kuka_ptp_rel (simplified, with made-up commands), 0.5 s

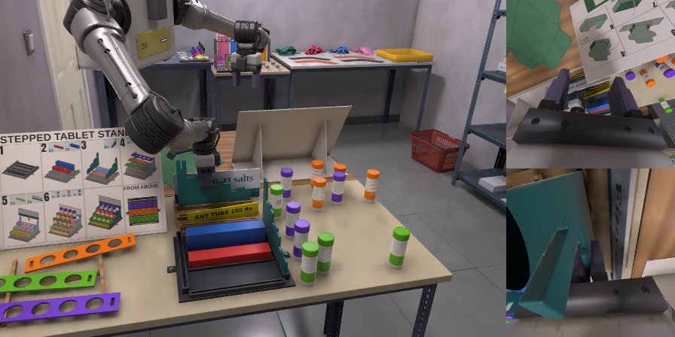R joints 54 33 -110 117 43 -73 -111, 287 -108 100, 0 0 -100, -48 88 0, 6. L joints 58 50 -69 140 74 -103 -12, 329 187 349, 0 0 -100, 99 -13 0, 60. Torso joints 530. Base. Camera 752 -1194 695, -25 87 -42, 96 28 2

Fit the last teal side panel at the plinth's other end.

R: PTP_REL {A1 3.62, A2 1.52, A3 1.81, A4 6.59, A5 3.60, A6 -4.43, A7 1.74}
R: GRIP(0.0)
